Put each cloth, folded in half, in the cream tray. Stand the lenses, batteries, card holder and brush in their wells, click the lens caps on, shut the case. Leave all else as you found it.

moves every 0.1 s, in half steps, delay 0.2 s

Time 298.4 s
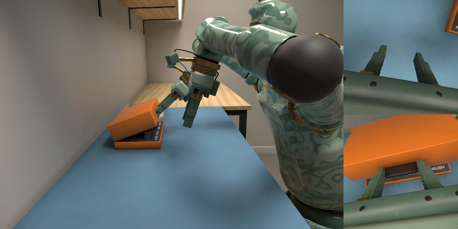C515 R488557471427568503504500600060e539497538 L508549405469595501504500600053e545511337

R513524498
R510522498
R509518499500500500500
R506514498
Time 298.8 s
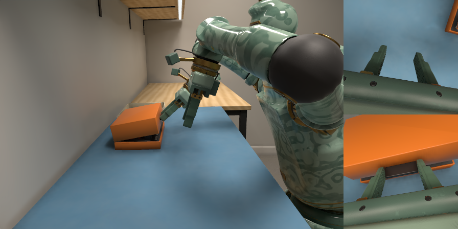C515 R490563471426567503504500600060e538499537 L508549406469595501504500600053e545511337

R506512498
R506512498
R504510499
hold
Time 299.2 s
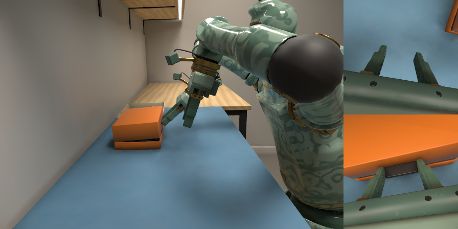C515 R491566471426567503504500600060e537500536 L508549406469595501504500600053e545511337

R503500498500500500500
hold
hold
R502500499
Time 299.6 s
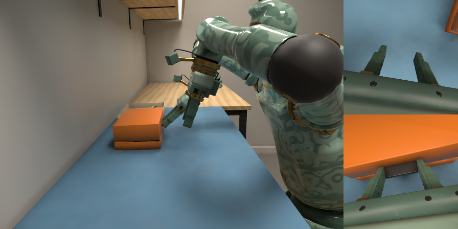C515 R492568471426567503504500600060e536500535 L508549406469595501504500600053e545511337

R502502499
R502504499
R502506499
R502506499
hold
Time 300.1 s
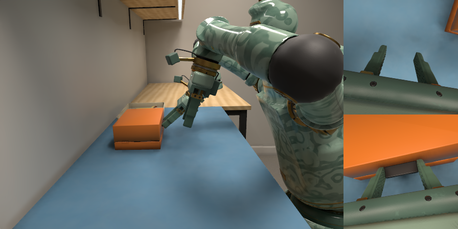C515 R492568471425567503504500600060e536501535 L508549406469595501504500600053e545511337

hold
R502502499499500498508
R502500499499500498516
hold
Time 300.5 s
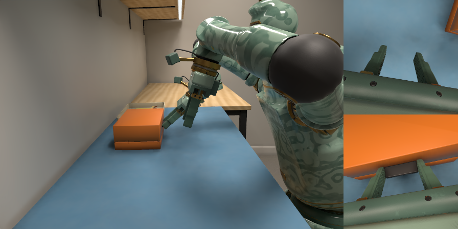C515 R492569471426567503504500600060e536501535 L508549406469595501504500600053e545511337

R500496500
hold
hold
hold
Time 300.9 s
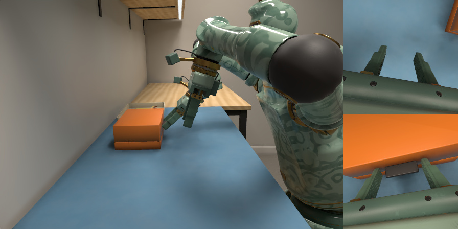C515 R492569471426567503504500600076e536501535 L508549405469595501504500600053e545511337

R519488499500500500514e502498503
R538476498500500500526e510484500
R553468502499502496500e518474505
R559466508499506491500
R558466521499510484500
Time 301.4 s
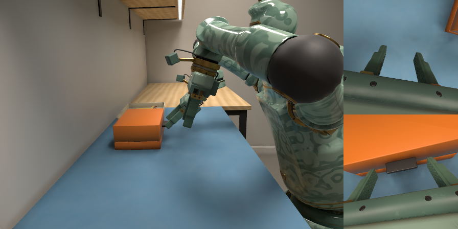C515 R496567471426567503504500600102e537500536 L508549405469595501504500600053e545511337

R555468537498512480504
R555470554498512480500
R551470567498512480503
R547472582497512478500e543514590
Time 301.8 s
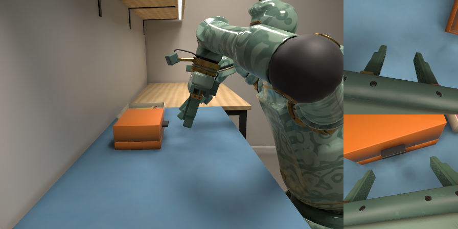C515 R508560475434574506510501600106e542494540 L508549405469595501504500600053e545511337

R540476589498512480500e542530595
R529484580500510483500e540526579
R518488561501506487500e533522555
R510494532500504493500e516516530
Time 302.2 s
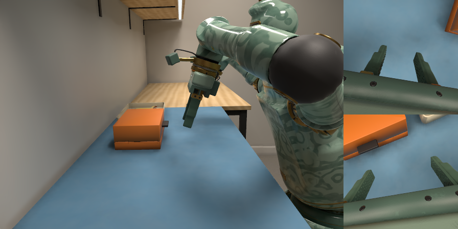C515 R518554492446584509518501598109e551497558 L508549405469595501504500600053e545511337

hold
R501500502
hold
hold
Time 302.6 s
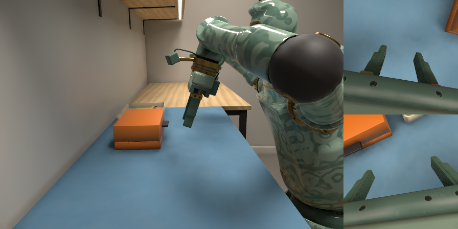C515 R520552500451587510521501598109e555500566 L508549406469595501504500600053e545511337

hold
R500498500
hold
R500500500
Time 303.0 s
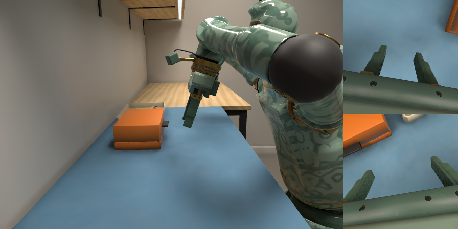C515 R520552500451587510521500598109e555500566 L508549405469595501504500600053e545511337

hold
hold
hold
hold
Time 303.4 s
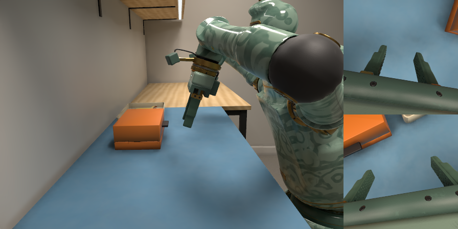C515 R520552500451587510521500598109e555500566 L508549405469595501504500600053e545511337

done
